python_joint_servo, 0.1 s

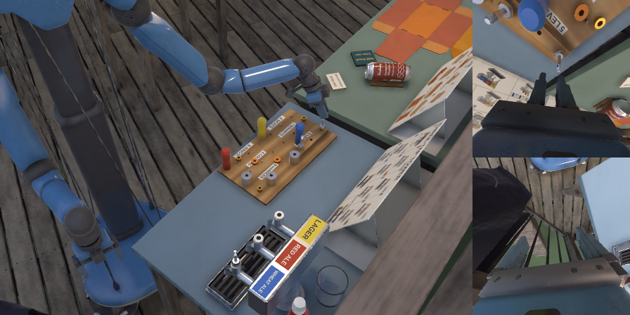R joints -7 9 104 0 -113 7, 478 -164 150, 0 0 -100, 0 100 0, 94. L joints 66 28 71 9 -77 -21, 354 758 142, 29 28 -92, -71 70 -1, 23. Torso joints 833. Base. Camera 1244 -154 1341, -56 33 -76, 54 84 -4
right.servo_j([-0.126, 0.159, 1.812, 0.001, -1.970, 0.127])
right.gripper.move(0.094)
left.servo_j([1.157, 0.490, 1.241, 0.152, -1.344, -0.364])
left.gripper.move(0.023)
torso.move(0.833)
base.move(0.000, 0.000, 0.000)

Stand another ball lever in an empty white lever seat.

right.servo_j([-0.125, 0.159, 1.811, 0.001, -1.970, 0.126])
left.servo_j([1.176, 0.510, 1.196, 0.156, -1.318, -0.384])
